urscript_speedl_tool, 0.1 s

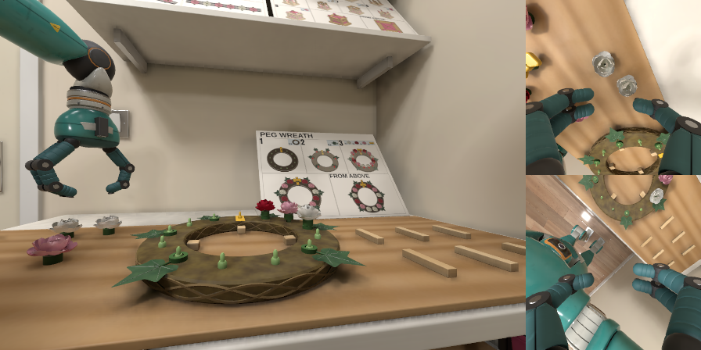R 108 -188 135, 0 100 -1, 59 1 81, 49, tips 0 -33 130, 12 32 131, -12 32 131. L -306 35 352, 1 100 0, 41 0 91, 49, tips 0 34 130, 12 -32 131, -12 -32 131. Base. Head -9 0. Camera 980, 0 0 100, 100 0 0

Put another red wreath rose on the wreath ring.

speedl(in_tool([0.000, 0.000, 0.000, 0.00, 0.00, 0.00]), a=5) # right
rq_move(156) # right
set_thumb([0.000, 0.000, 0.000]) # right
set_index([0.000, 0.000, 0.000]) # right
set_middle([0.000, 0.000, 0.000]) # right
speedl(in_tool([0.256, -0.150, -0.006, 0.01, -0.01, 0.15]), a=5) # left
rq_move(157) # left
set_thumb([0.000, 0.000, 0.000]) # left
set_index([0.000, 0.000, 0.000]) # left
set_middle([0.000, 0.000, 0.000]) # left
set_base([0.000, 0.000, 0.00])
set_head([0.00, 0.00])
